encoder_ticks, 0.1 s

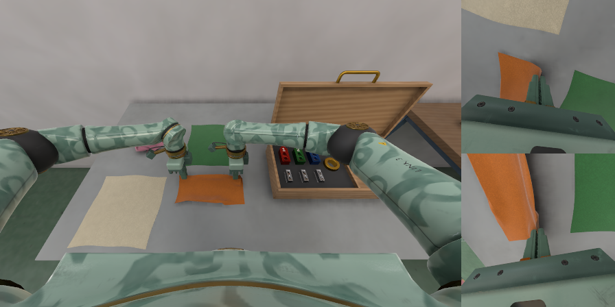R joints 73 10 -97 77 111 -95 6, 410 -19 39, -21 -1 -98, 98 2 -21, 2. L joints 74 37 -99 93 -124 91 -60, 411 187 38, -21 0 -98, 98 -1 -21, 2. Torso joints 387. Base. Head 0 54. Camera 123 0 593, 58 0 -81, 0 -100 0
2879,2164,940,2929,3313,963,2119,2,2895,2468,918,3102,635,3081,1364,2,387,0,0,2048,2049,2667

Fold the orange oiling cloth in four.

2864,2141,950,2853,3331,956,2067,0,2888,2439,916,3032,660,3084,1319,0,387,0,0,2048,2048,2667
